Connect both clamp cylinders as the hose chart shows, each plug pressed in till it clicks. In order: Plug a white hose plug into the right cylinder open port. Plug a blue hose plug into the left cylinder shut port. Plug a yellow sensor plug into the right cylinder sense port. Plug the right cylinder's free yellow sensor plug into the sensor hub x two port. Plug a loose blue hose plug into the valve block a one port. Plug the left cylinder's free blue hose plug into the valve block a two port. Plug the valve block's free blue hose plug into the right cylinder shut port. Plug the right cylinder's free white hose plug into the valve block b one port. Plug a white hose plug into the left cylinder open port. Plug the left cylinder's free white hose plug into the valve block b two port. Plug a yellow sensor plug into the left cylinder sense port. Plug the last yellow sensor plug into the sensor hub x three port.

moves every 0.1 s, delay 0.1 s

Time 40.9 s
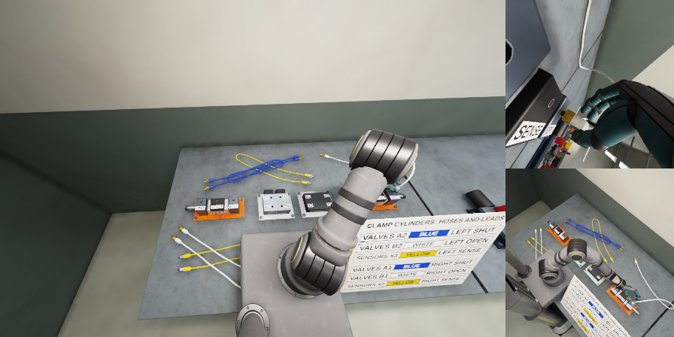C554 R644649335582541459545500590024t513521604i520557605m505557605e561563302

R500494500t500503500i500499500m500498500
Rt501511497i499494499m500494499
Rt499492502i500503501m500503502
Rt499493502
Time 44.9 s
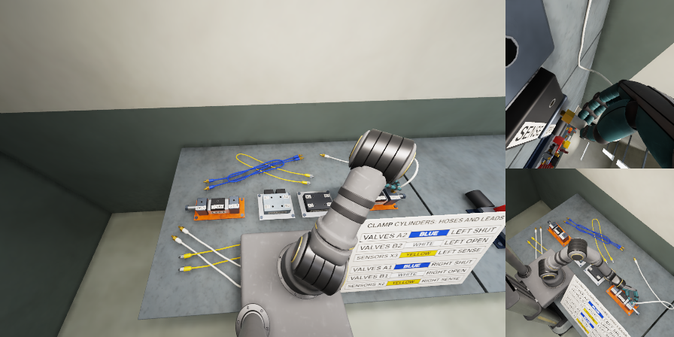C555 R646652330582539459545498589004t504530604i520547605m507547607e563566299

Rt511524491i499493497m498484492
hold
Rt514526490i498492497m502482491
hold
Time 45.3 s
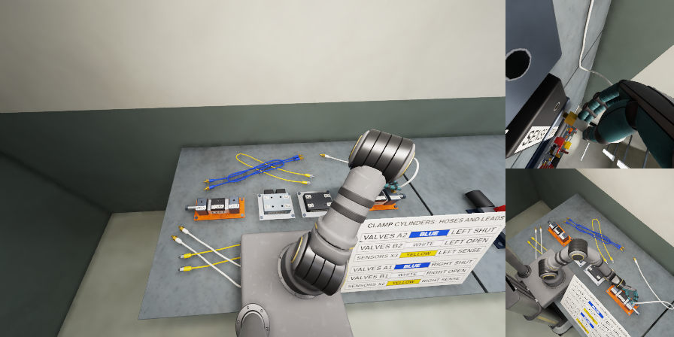C555 R646653331582539459545498589004t500531603i520546604m509548608e563567299

Rt515528489i498491497m495480490
Rt515525490i499493497m499482490
R502506498t515513496i500500499m500492494
R502504498t513497501i501509501m500504497
R501502499t511491502i501512502m500509498
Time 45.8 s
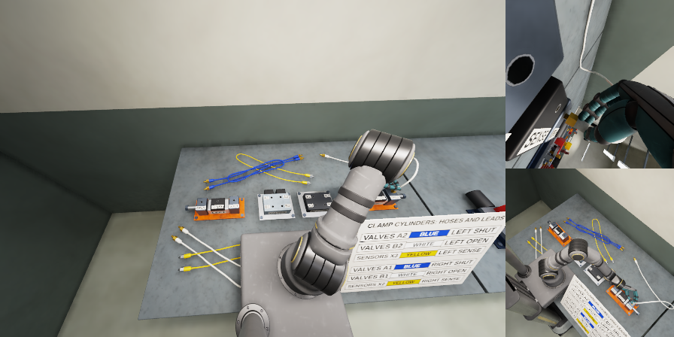C555 R646653331582540460545499589003t499531603i519545604m505549608e563567299

R501500500t513490502i501512502m500508498
R500495502t508492501m500506499
R499494502t503496500i501502500m500502500
R499495501t500500499
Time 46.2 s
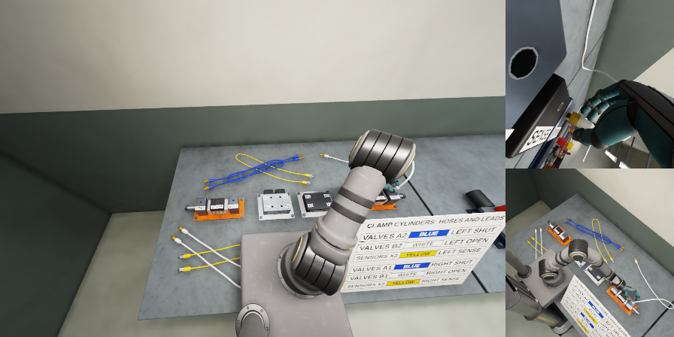C554 R644651335582541459544500590024t513521605i520558606m505558605e561564303

R500496501
Rt499501500i500499500
hold
hold
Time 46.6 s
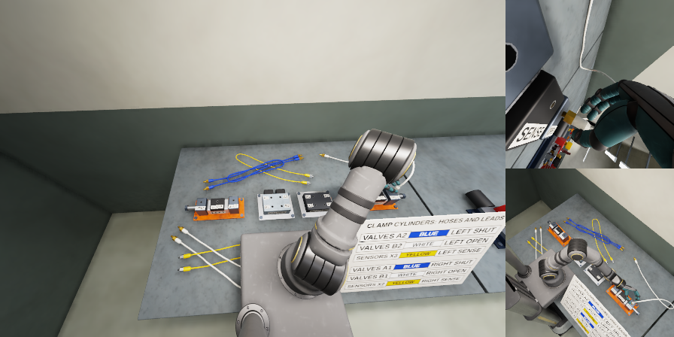C554 R644650335582541459545500590024t513521604i520558606m505558606e561563303

hold
R500497500t500502500i500497500m500497500
R500493500t500504499i499497499m500497499
R500492499t501513497i499493498m500494498
R500493499t500503499i500498499m500498499
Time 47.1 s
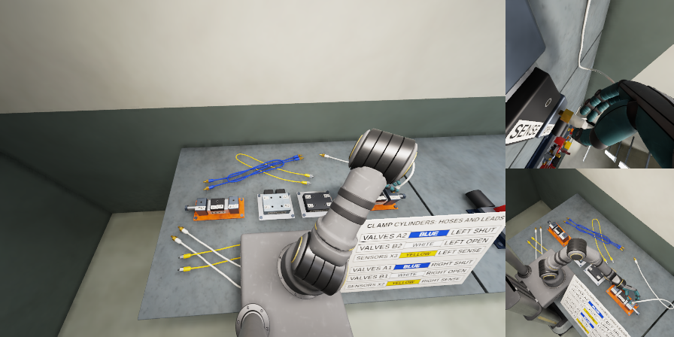C554 R644648335582541459545500590019t513524604i520555605m505556605e560563302

Rt500507498i500496499m500496499
Rt499494502i500503501m500502501
hold
Ri500503501
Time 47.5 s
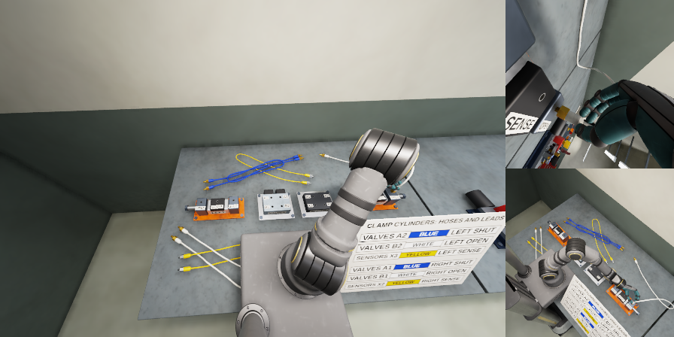C554 R644647335582541459545500590013t513527604i520553605m505553604e560562301

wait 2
Rt500507500i500495500m500495500
R501500500
Rt500507499i500495500m500495500
Rt500506499i500495500m500495500
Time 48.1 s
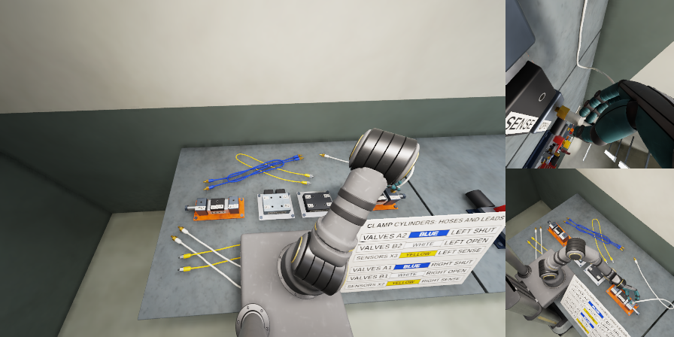C554 R644647335582541459545500590011t513528605i520552605m505552605e560562301

Rt500501500i500500499m500495500
Rm500495500
Ri500501500m500494500
Rm500494499
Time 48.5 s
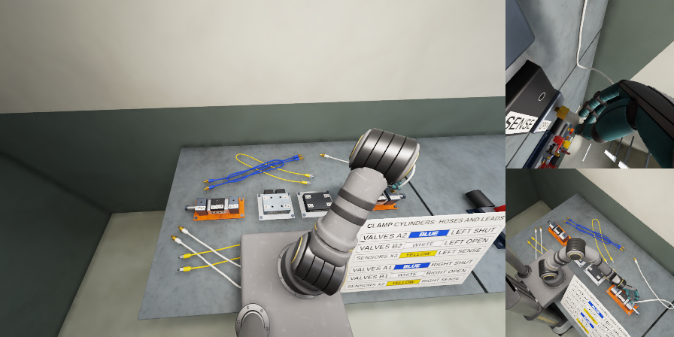C555 R646649330582541459545500589007t512529605i520551605m505547606e561564297

Ri500501500m500493499
Rt500504499i500499500m500497499
Rt501511497i499496499m499495497
Rt501513496i499495499m499495497
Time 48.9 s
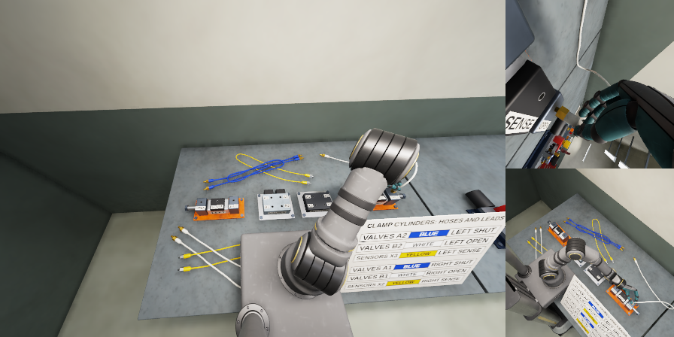C555 R646649330582541459545500589008t513527605i520551605m506544606e561564297

Rt501513496m499494497
Rt501514496i500497499
R500501500t501515495i500496498m499493496
R501502500t501516495m499492496
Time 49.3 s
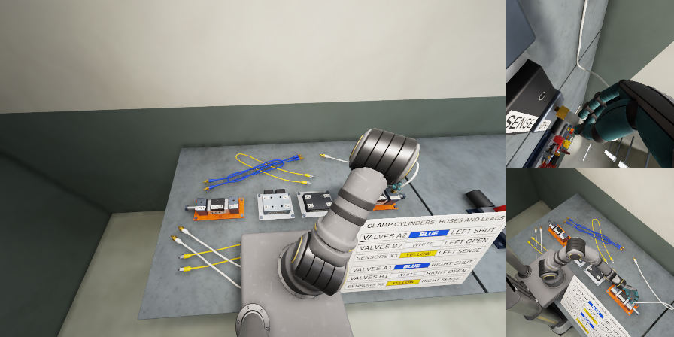C555 R646649330582541459545500589005t513529605i519548605m506545606e561564297

R501504500
R501507499t501510497i499499500m500494498
R501510499
R501512499
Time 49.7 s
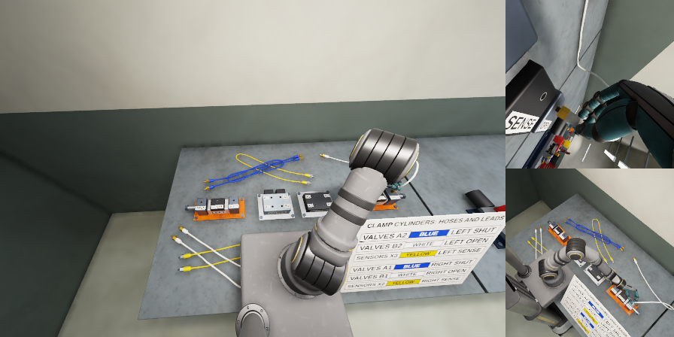C555 R646650330582540459545500589004t512530605i520548604m505545606e562564297

R501513500m499494497
R501513500t503512497i500497500e507506503
Rt506513496i500497499m499492496
R501510499t507514496
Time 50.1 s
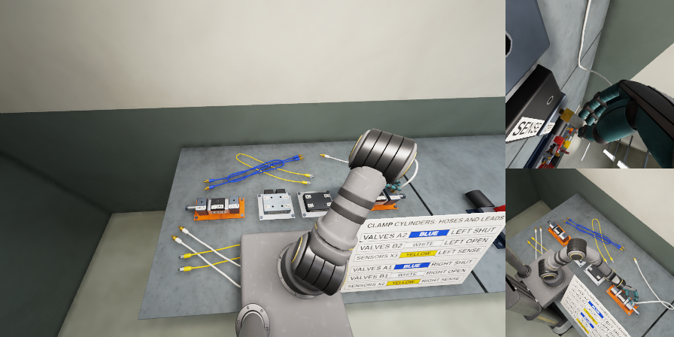C555 R646651330582540459545499589005t506529605i519548605m505546607e563565298

Rt508515495i500496498m500490495
Rt509516495
hold
Rt509518495i499495499m498488495
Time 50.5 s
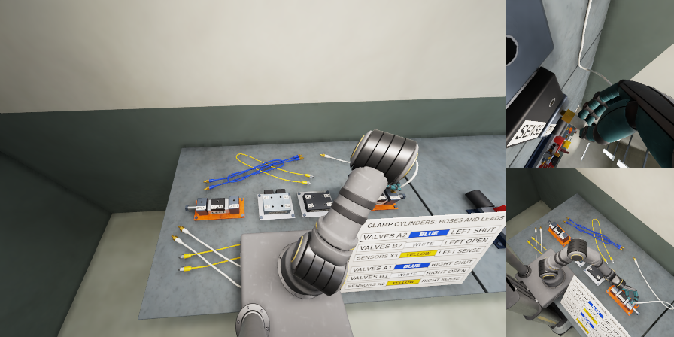C555 R646652330582539459545499589005t505530604i520547604m506547607e563566298

Rt509519494i499495498m498488494
R501511499t509520493m498487494
R501513499t510521493i499494498
Rt510522492m500486493
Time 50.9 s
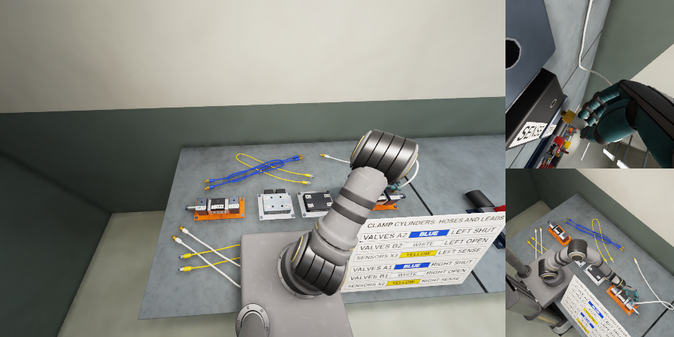C555 R646652330582540459545499589004t504530604i520547604m504547607e564566298

Rt512523492i498494498
R502511498
Rt513524491i498493497m503485492
Rt513525490i499492497m503484492
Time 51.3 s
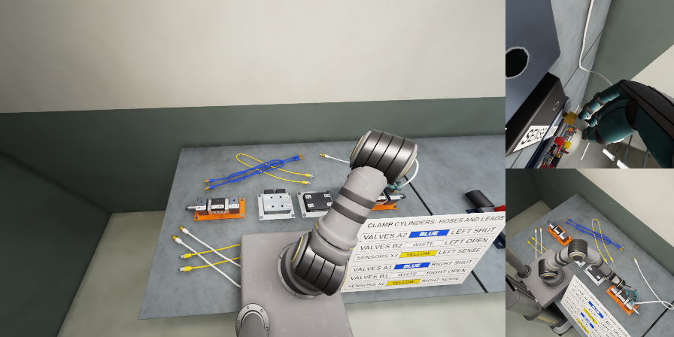C555 R646653331582539459545499589004t501530603i519546604m501547607e564566299

Rt513526489m502483491
R501510498t513523491i499494497m500485492
R501508498t512511497i500501500m500495496
R501506499t511496501i501509501m499505498
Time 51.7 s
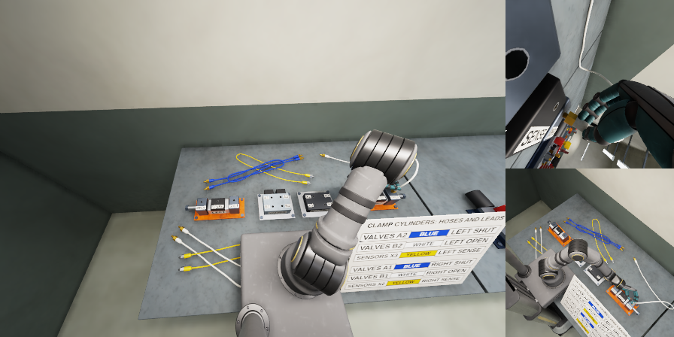C555 R646653331582539459545498589004t501531603i519546604m506548607e564566299

R500503499t511491501i501511501m498509498
R500499500t512491501i501511501m499508498
R500494501t506492500
R499494502t502497500i500502500m500502500
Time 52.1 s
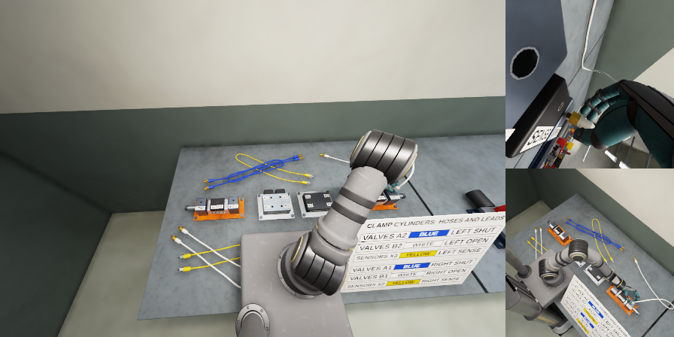C554 R644651335582541459545500590022t513522604i520557605m505557605e562564303

R499495502t499500500
R500496501i500499500
hold
hold
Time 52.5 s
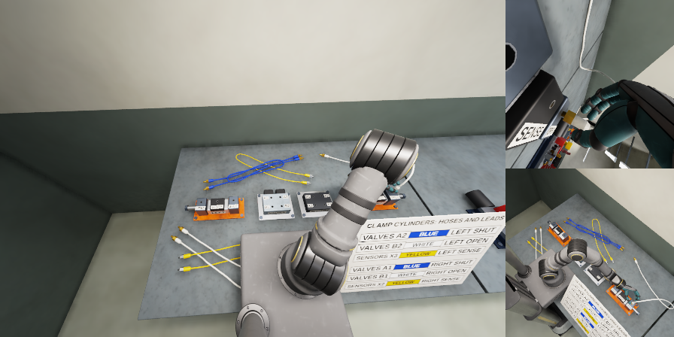C554 R644650335582541459545500590025t513521604i520558605m505558605e561563302

hold
R500497500t500502500i500498500m500498500
R500494500t500505499
R500493500t501517495i499492498m500492497
R500494500t500503500i499498500m500498500
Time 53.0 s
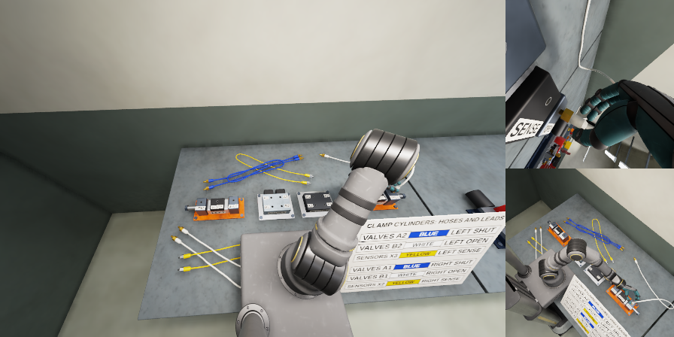C554 R644648335582541459545500590020t513524604i520556605m505556605e561562302

R500496500t501512497i499493498m500494498
Rt499492503i500503501m500502502
Rt500493502m500502501
Rt499490502i501504501
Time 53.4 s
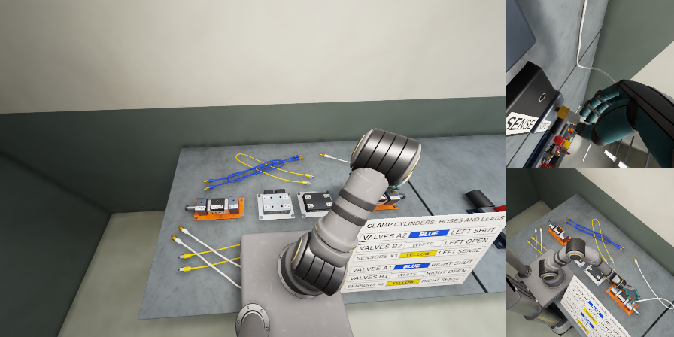C554 R644647335582541459545500590008t513531603i519552604m505552604e560561301

Rt500496500i501501500
Rt500499500
Rt500506500i500496500m500495500
hold
Ri500496500m500495500
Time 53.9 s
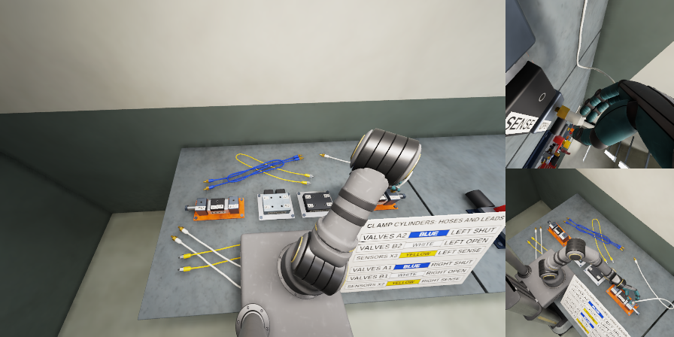C554 R644647335582541459545500590018t513524605i520554605m506554605e560561301

Rt500505500i500495500m500495500
Rt500505500i500497500m500495500
Rt500505500i500501500m500495500
Rt500500499m500494500
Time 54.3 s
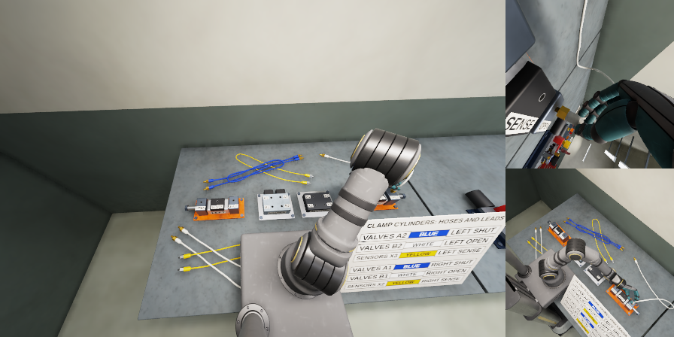C554 R644647335582541459545500590008t513529605i521550605m506548605e560562301

Rt500500499m500494499
Rm500493499
Rt500503499i499500500
Rt501515495i499494498m499493496
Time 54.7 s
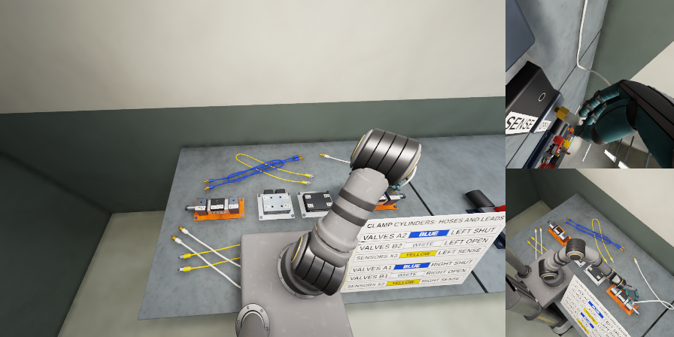C554 R644647335582541459545500590008t512527605i520552605m506544606e560561301

Rt503524491i498490496m498490493
Rt504531486i498487495m498487491
R500500501t504532484i498489495m498485490
Rt504527488i499493497m499486492
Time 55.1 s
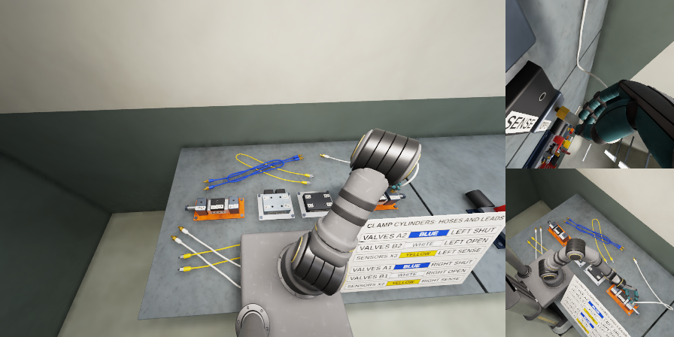C555 R645649330582541459545500589003t512530605i519546603m505544606e562564296

Rt503521491i499496499m500489494
Rt503516494i500498500m500491495
R501502500t502511497i500501501m500493497
R502504500t501509498m498494498
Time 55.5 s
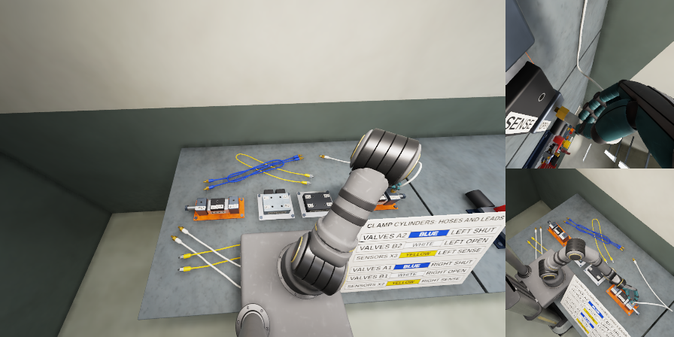C555 R645649330582541459545500589003t513530605i519546604m507545606e561564296

R502507501
R502510501
R502512501m500493497
R502513501
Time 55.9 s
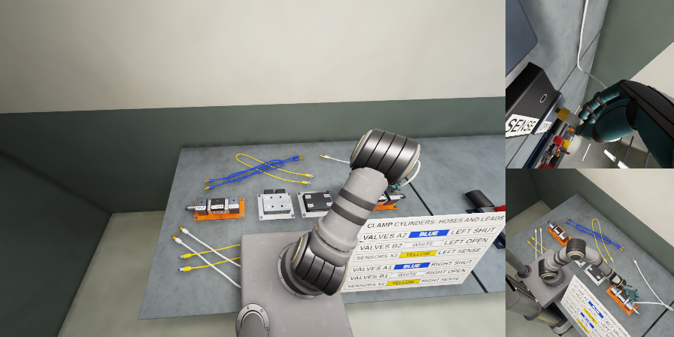C555 R646650330582540459545500589004t511529605i519547604m505545607e562565297

R501512500t504511497
R501511500t506512497i500498500m499492496
Rt508513497m499491496
Rt509515496i500498499m499490495
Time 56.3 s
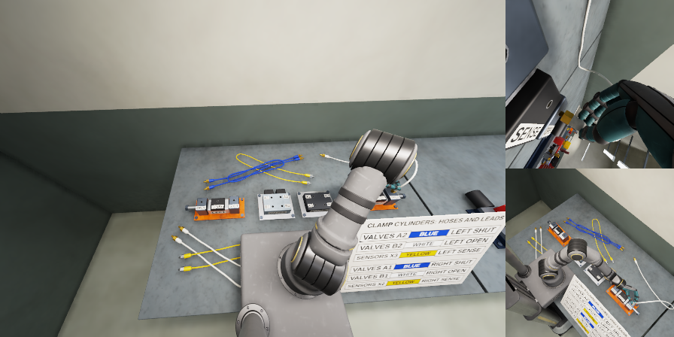C555 R646652331582540459545499589005t505529605i519547604m506546607e563566299

hold
Rt510517495i499497499m500489495
hold
Rt510519494i499497499m499488494
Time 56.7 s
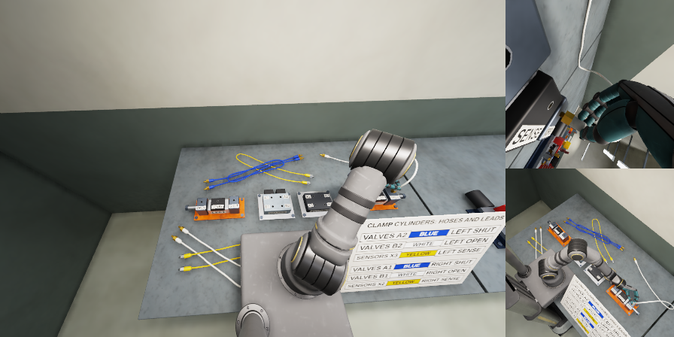C555 R646652331582540459545499589004t504529604i519545604m506546607e563566299

Rt510520494i500496499m498487494
R502508500t510521493i500496498m498486493
R502510500t510522492
R502512500t510524492i499495498m498485493
hold
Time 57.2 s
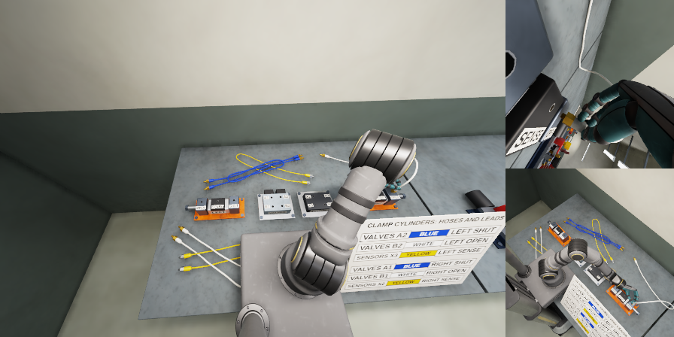C555 R646652331582540459545499589002t502529604i519543603m501545607e563566299

Rt513525491m502484492
Rt513526490i499495498m497482490
Rt514528490m495481490
Rt515529489i499494498m497480489
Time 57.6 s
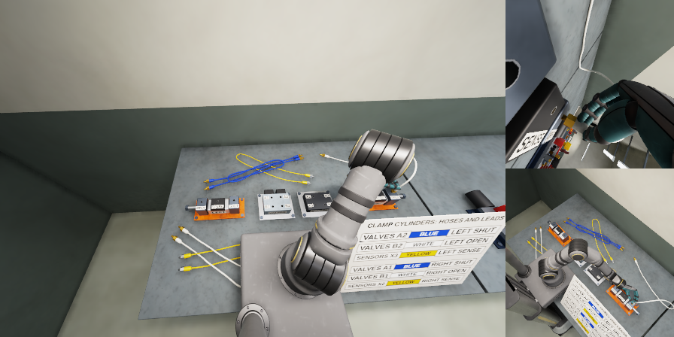C555 R646653332582540459545499589002t500530603i519542603m506547608e564567299

hold
R503509498t515530488i498493497
R503511498t515531487m497479488
R503512498t516532486i498493496m497478487
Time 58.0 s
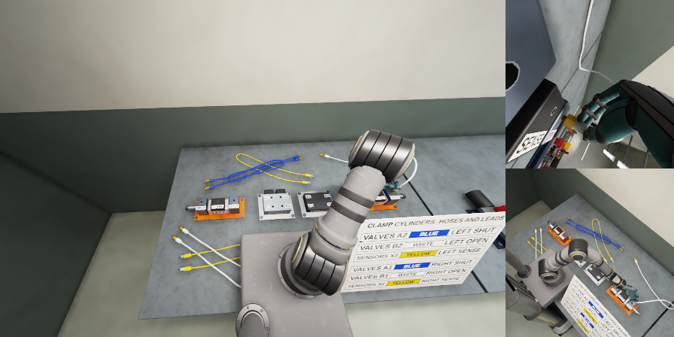C555 R646653332582540459545499589002t499530603i519542603m506547608e564567299

hold
R503511498t517533485i499491496m497477487
Rt518534484i499491495m497477486
hold
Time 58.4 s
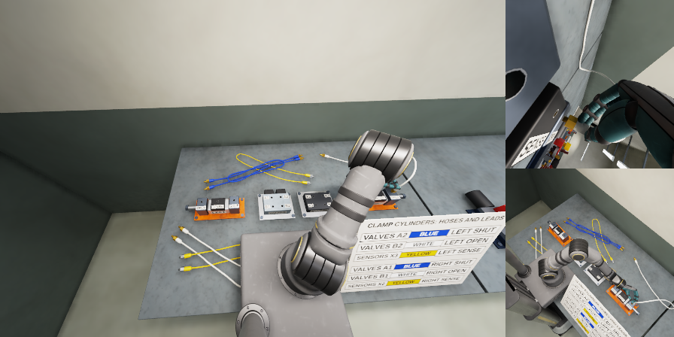C555 R646653332582539459545498589001t497531603i518542603m506547608e564567300

Rt518533486i499491496m497478487
Rt518530488i500493497m497479488
R503508498t517521493i500498499m498486492
R503507498t516504499i501508501m499501496
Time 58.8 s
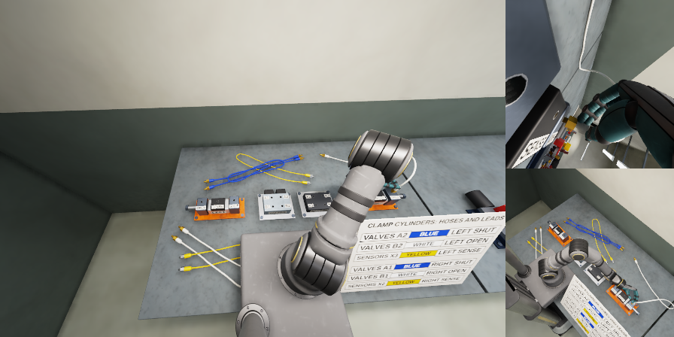C555 R646654332583539459545498589000t497531602i519542603m506547608e564567300

R502504499t513492502i501515502m500510497
R502502499t514490502i502517503m502511498
R502497501t513490501i501513502m501510499
R499494502t509494500i500504501m501504500
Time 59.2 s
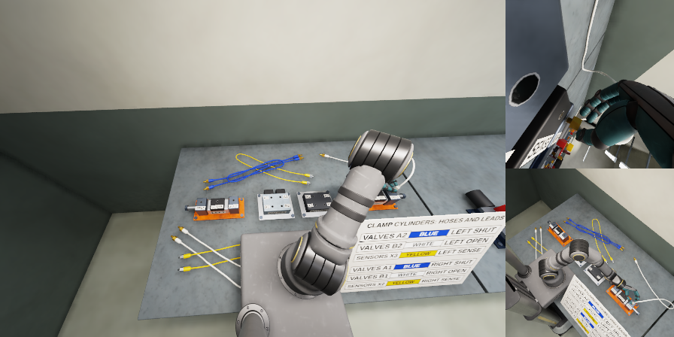C555 R646655331582541459545500589021t509523604i520556605m505556605e563567300

R498494502t504498500
R499496501t499501500i500499500m500499500
Rt497502500
R500499500
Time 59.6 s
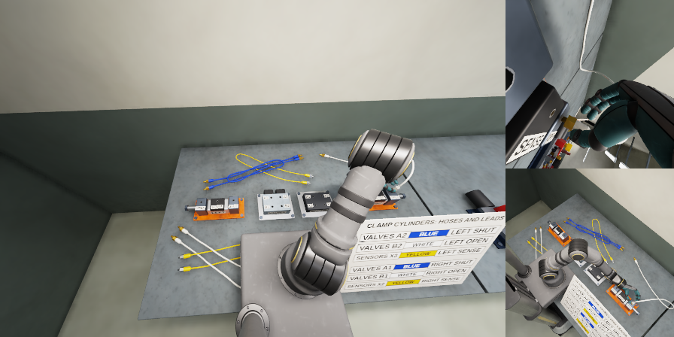C554 R644651337582541459544500590026t515520604i520558606m506558605e561564304

hold
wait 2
R501497499504500507500i500498500
R501494498507500514500t500508499i499494499m500496499
R502491497510500520500t500501500i500498499m500498500
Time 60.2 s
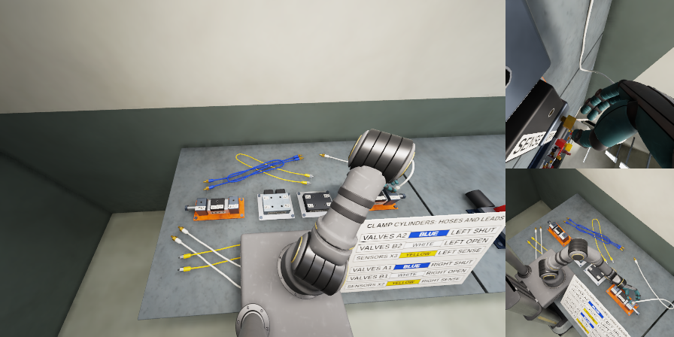C554 R644651337581542460545500590024t513521604i520557606m505558605e561563303

R502490496511500522500t500507499i500496499m500496499
R503488496512500523500t501516495i499492498m500492498
R504488495512500523500t502521492i499490497m499490496
R504489496512500523500t499494501i500504501m500503501
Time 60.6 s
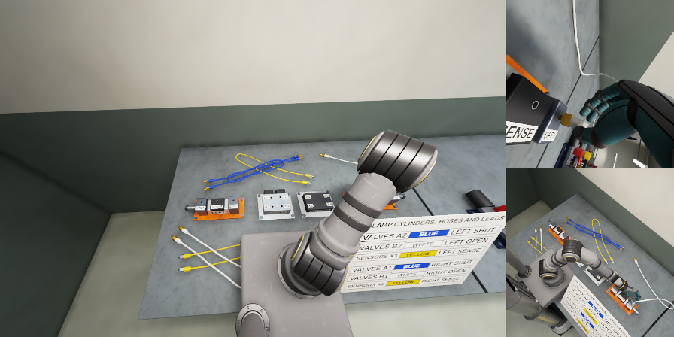C554 R644648336569564466545500589011t513528603i520552604m505553604e561558295

R504492497511500523500t499487503i501508502m500506502
R504495498511500523500t498483504i501509502m500507502
R503496499512500523500t499492502i501503501m500503501
R503497499512499523500t500499500m500500501
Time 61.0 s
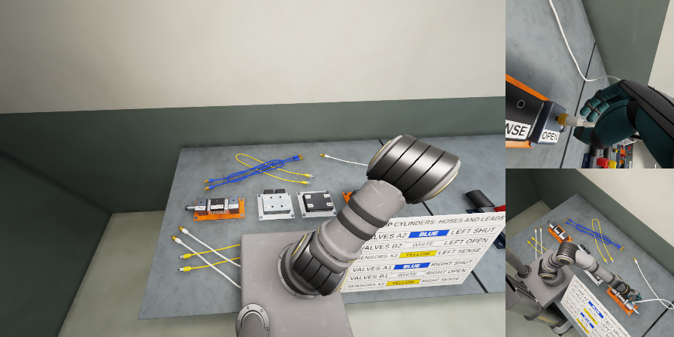C554 R644646335552581474545500589016t513526604i520554605m505555605e562555289

R503498499512499523500m500499500
R503499499512499523500t500502500
R503499499511500522500e516508499
R502498499508500516500t500501500
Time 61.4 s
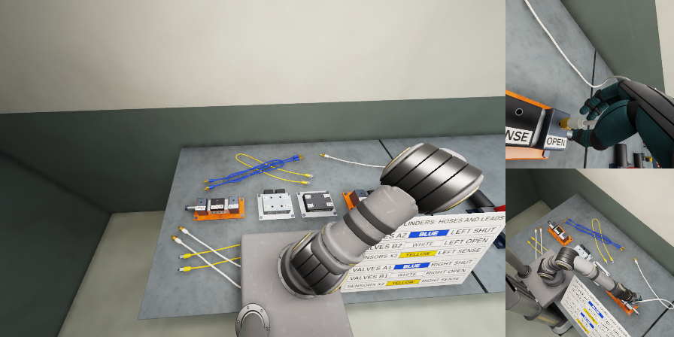C554 R645646335526596487544500590021t513522604i520556606m505556605e567556285

hold
hold
hold
hold
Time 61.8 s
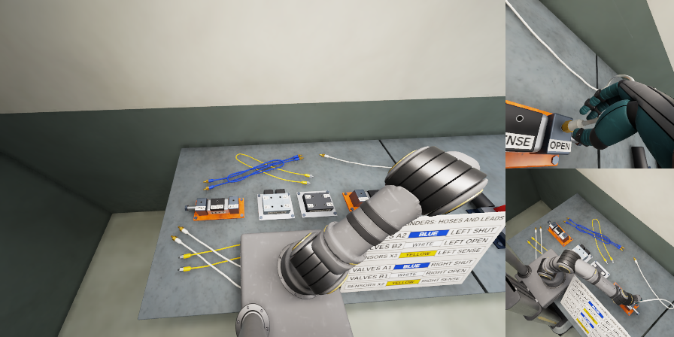C554 R645646334513599494544500590020t513523604i520556606m505555605e569557285

hold
hold
hold
R500501502
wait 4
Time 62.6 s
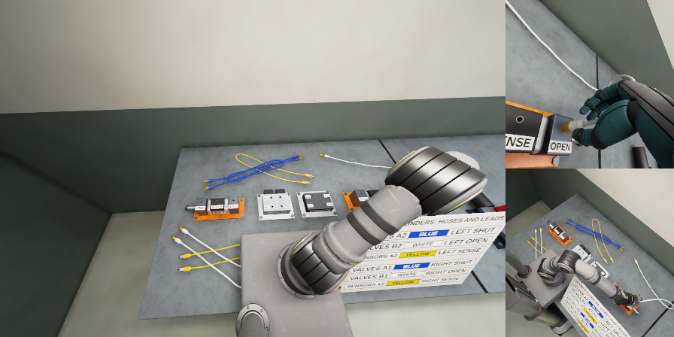C554 R645646335513599494544500590020t513523604i520556606m505555605e569558286

hold
R500500501i500497500m500499500
R501501501t500504500i500494500m500495500
Ri499493499
R501501501t500504500i499493499m500495500
R500501501t500504500i500494500m500495500
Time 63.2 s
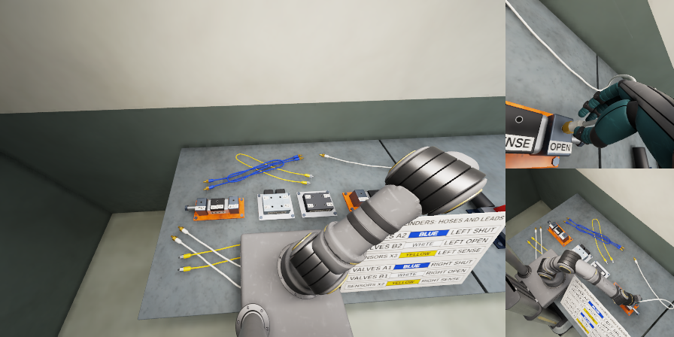C554 R645647335513599494544500590013t513525604i520551606m505552605e570558286

R500502500t500504500m500495500
R499504500t500504500i500495500m500495500
R499506500t500499500i500494499m501500500
R499508500t501507498i499495498m500496498
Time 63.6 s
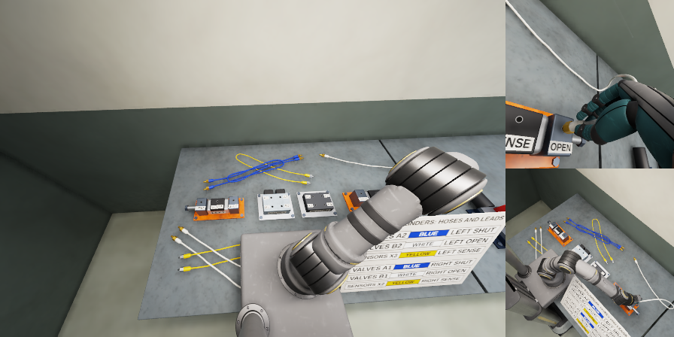C554 R645647335513599494544500590005t513528605i520545606m505547606e570558286

R500509500
R500508500t501509498
R500508500t501510497i499497499m500495498
hold
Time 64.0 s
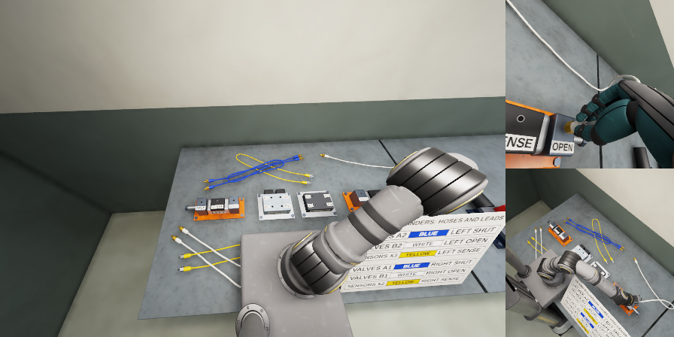C555 R647650330513599494545499589005t513528605i520542605m505547605e572561281

Rt501512496i498496499m500494498
Rt501513496i498496498
Rt501514496m499493498
Rt501515495i499495498m499492497
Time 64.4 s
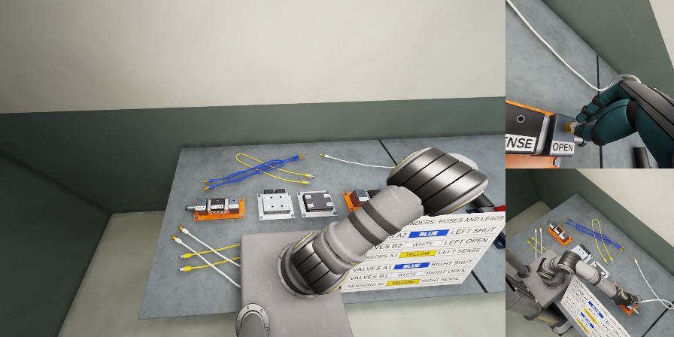C555 R647651330513599494545499589004t513528604i519542605m506547605e572561281

Rt501516495
R500508500t501517494i498494498m500491497
R500510500t501518493i498494497
R501512500
R501514500t502520493i498493497m499489496
